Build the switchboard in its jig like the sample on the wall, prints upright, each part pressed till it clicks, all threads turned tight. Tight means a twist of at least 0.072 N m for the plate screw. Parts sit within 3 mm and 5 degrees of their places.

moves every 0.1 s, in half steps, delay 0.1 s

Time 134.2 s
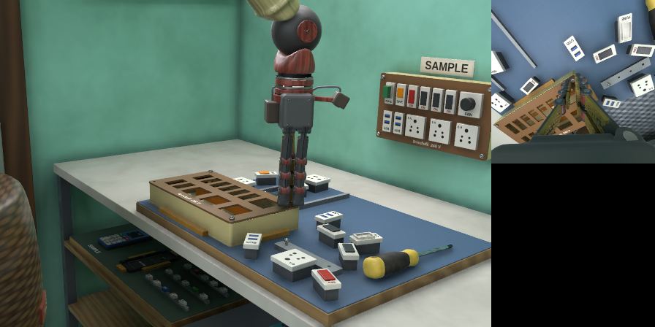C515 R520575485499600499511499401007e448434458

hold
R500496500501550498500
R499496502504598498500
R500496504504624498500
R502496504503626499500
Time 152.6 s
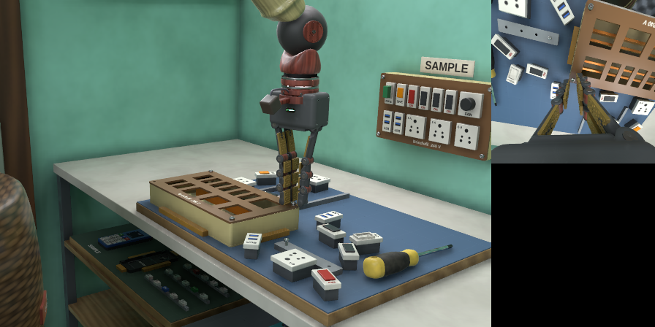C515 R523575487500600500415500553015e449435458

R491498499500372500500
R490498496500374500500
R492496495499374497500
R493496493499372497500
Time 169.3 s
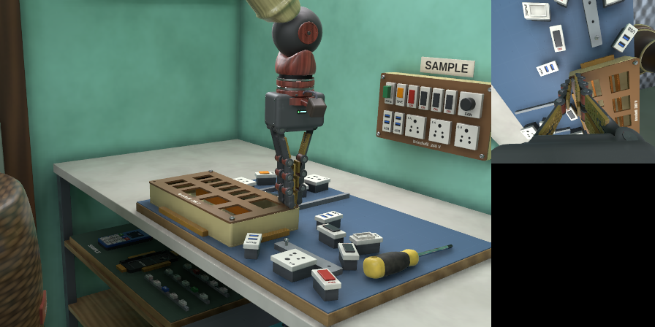C515 R522576487500600500404500474007e449435458

R499498497501528498500
R499498497500526500500
R499498497500526500500
R499498497500528500500
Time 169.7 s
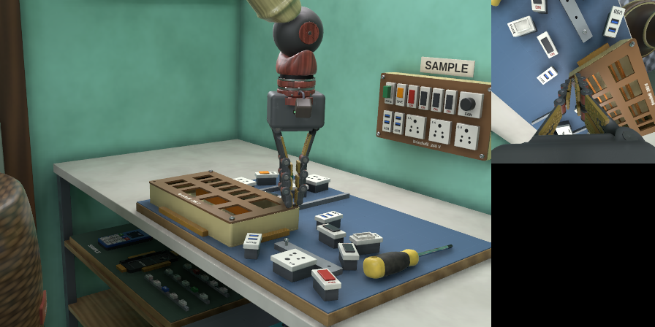C515 R522576487500600500400500495007e449435458

R502498497500546500500
R502498497502566501500
R502498497502576501500
R503498495501578498500
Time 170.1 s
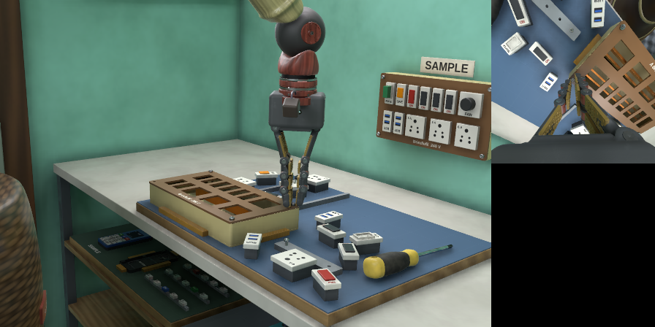C515 R522576487500600500403500524007e449435458

R503498495501578498500
R502498494501580498500
R502498494500580500500
R502498494502580501500
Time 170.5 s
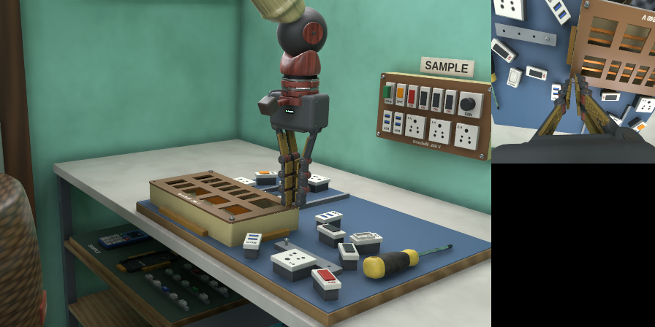C515 R523576486500600500435500576007e450436458

R500498493503580499500
R500498493501576498500
R499498494500558500500
R498498496500538500500
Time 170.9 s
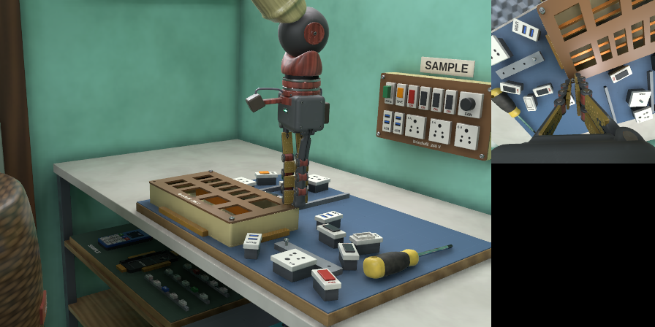C515 R524576485500600500477500597007e450435458

R499498497500528500500
R498498496500526500500
R498498496500526500500
R498498496500530500500
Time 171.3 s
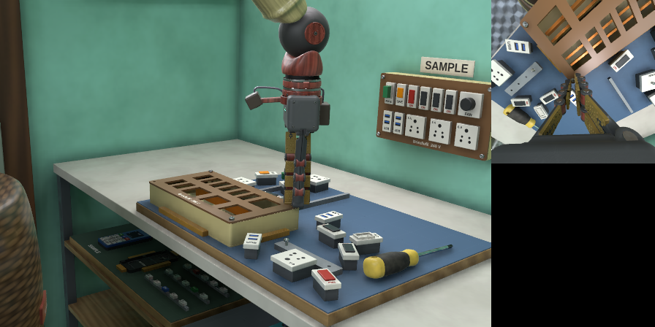C515 R524576485500600500501500600007e450436457

R499498494500546500500
R497498493500566500500
R497498493501576498500
R497498493501578498500
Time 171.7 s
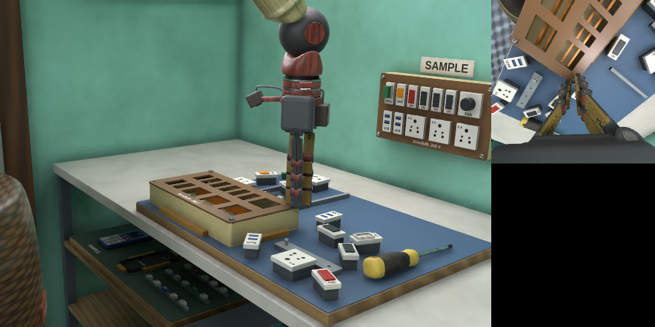C515 R524576484500600500532500595007e450435457

R496498495502580501500
R496498495502576501500
R496498495500560500500
R497498498500540500500
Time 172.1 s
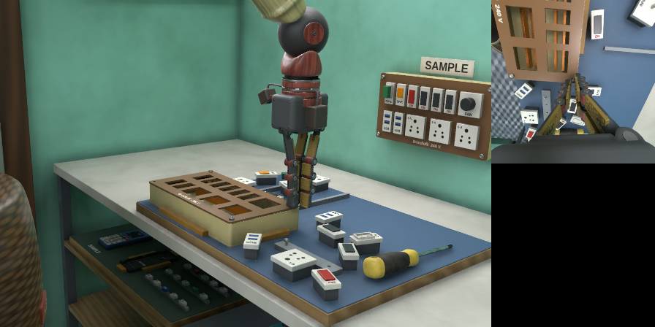C515 R523576484500600500580500560007e449435457

R497498498500528500500
R497498498500526500500
R497498498501526498500
R498496499500494500500
